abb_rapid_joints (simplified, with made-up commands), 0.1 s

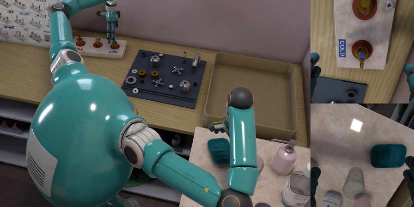R joints 10 95 43 127 -67 112 166, 303 -382 254, 0 1 -100, 50 87 0, 126, tips 0 -75 146, 12 74 147, -12 74 147. L joints 79 91 -60 70 -81 86 42, 506 560 123, 0 -1 -100, 74 68 0, 126, tips 0 76 145, 12 -74 146, -12 -74 147. Torso joints 422. Base. Camera -335 -725 1187, 46 51 -73, 75 -66 1
T_ROB_R: MoveAbsJ [10.1,94.6,42.9,126.9,-66.8,111.8,166.3], v10, fine, tool0;
T_ROB_R: g_MoveTo 126.1;
T_ROB_R: Set_thumb [0.0,-74.9,145.6];
T_ROB_R: Set_index [11.5,73.7,146.7];
T_ROB_R: Set_middle [-11.5,73.7,146.7];
T_ROB_L: MoveAbsJ [78.9,90.6,-60.1,69.7,-81.5,86.4,41.9], v10, fine, tool0;
T_ROB_L: g_MoveTo 126.1;
T_ROB_L: Set_thumb [0.0,75.5,145.2];
T_ROB_L: Set_index [11.5,-73.9,146.5];
T_ROB_L: Set_middle [-11.5,-74.0,146.5];
Set_torso [421.6];
Set_base [0.0,0.0,0.0];

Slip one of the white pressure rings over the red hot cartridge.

T_ROB_R: MoveAbsJ [10.1,94.5,42.9,127.0,-66.8,111.9,166.4], v10, fine, tool0;
T_ROB_R: Set_index [11.5,73.6,146.8];
T_ROB_R: Set_middle [-11.5,73.6,146.8];
T_ROB_L: MoveAbsJ [80.6,94.3,-58.2,78.2,-80.8,89.0,43.4], v400, fine, tool0;
T_ROB_L: g_MoveTo 113.7;
T_ROB_L: Set_thumb [0.0,62.5,145.2];
T_ROB_L: Set_index [11.5,-61.9,146.4];
T_ROB_L: Set_middle [-11.5,-62.0,146.5];
Set_base [0.0,-0.1,0.0];
